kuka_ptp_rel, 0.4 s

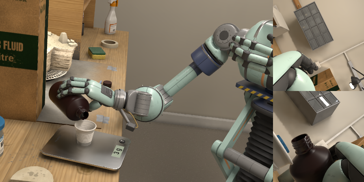R joints 25 29 -25 107 -49 -70 46, 644 -377 94, 54 -70 -46, 57 -9 81, 61, tips 17 7 124, 21 83 125, 4 84 126, -13 84 121. L joints 52 39 -20 123 85 -43 96, 476 61 397, -20 -97 17, -98 20 4, 96, tips 15 12 123, 21 -106 124, 4 -106 125, -13 -107 122. Torso joints 341. Camera 1258 432 589, -69 -61 -39, -70 70 13

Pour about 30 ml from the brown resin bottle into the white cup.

R: PTP_REL {A1 0.04, A2 0.08, A3 -0.25, A4 -0.05, A5 -0.57, A6 0.11, A7 -0.03}
R: GRIP(46.6)
